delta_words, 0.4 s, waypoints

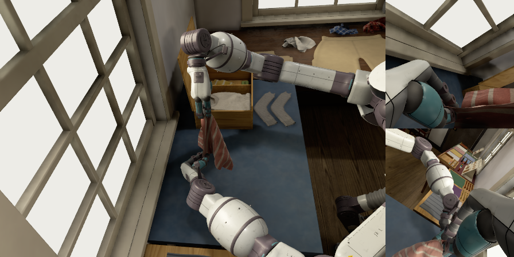R -35 726 875, 1 100 0, -10 0 -99, 0, tips 18 46 154, 30 60 154, 6 61 155. L -63 949 865, 50 22 83, 84 -37 -40, 0, tips 21 -48 153, 32 -63 155, 6 -60 154. Base. Camera 1156, -8 67 74, 99 11 0

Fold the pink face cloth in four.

Rt504515496i498492498m500494497 Lt504472489i497518492m500507496
